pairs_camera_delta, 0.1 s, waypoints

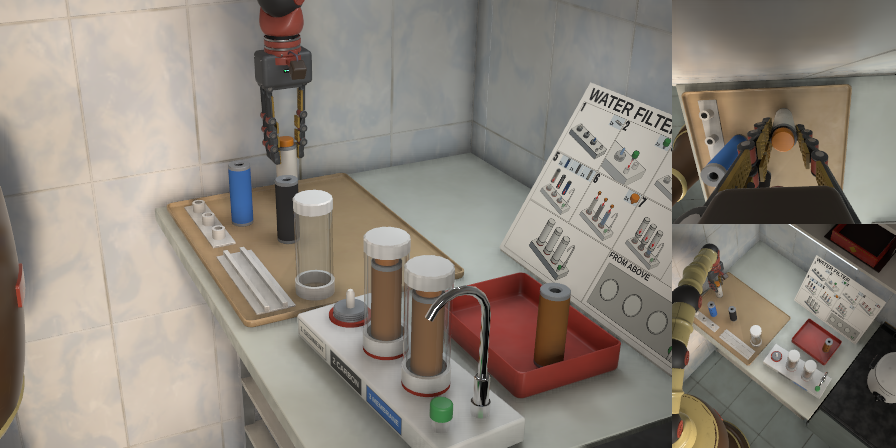R -90 -137 1633, 1 91 42, 92 -18 36, 36. Base. Camera 1471, -1 -91 -42

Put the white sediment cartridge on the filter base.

position x=+0 y=-10 z=-4 rotation rx=+0.2 ry=-0.6 rz=-0.6 grip=-35 | base forward=+0 left=+0 turn_left=+0.0
